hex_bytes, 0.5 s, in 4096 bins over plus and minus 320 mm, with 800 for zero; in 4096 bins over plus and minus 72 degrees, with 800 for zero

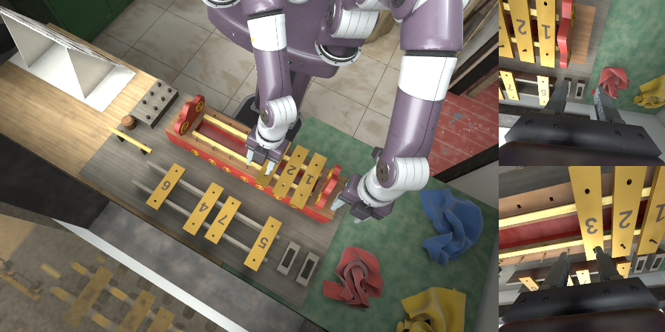R 67 752 292, -9 98 -15, 88 0 -48, 50. L 264 669 146, -5 100 -8, 87 1 -49, 50. Base. Camera 1675, 4 93 35, 100 -5 0

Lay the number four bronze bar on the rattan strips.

51F6838967FC78B80B78C7FD80080280080080078C800800800
